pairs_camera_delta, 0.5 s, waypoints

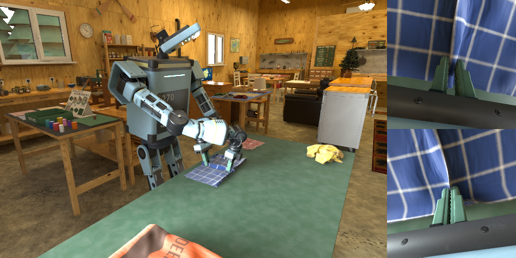R 191 212 1219, -16 90 41, 59 -25 77, 2. L 79 192 1288, 25 96 11, -59 24 -77, 12. Base. Camera 1374, -2 -96 -29

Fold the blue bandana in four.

R: position x=-2 y=-16 z=-6 rotation rx=-0.1 ry=-0.1 rz=+0.5 grip=+1 | L: position x=-1 y=-17 z=-4 rotation rx=+0.2 ry=+0.0 rz=+0.1 grip=-5 | base forward=+0 left=+0 turn_left=+0.0
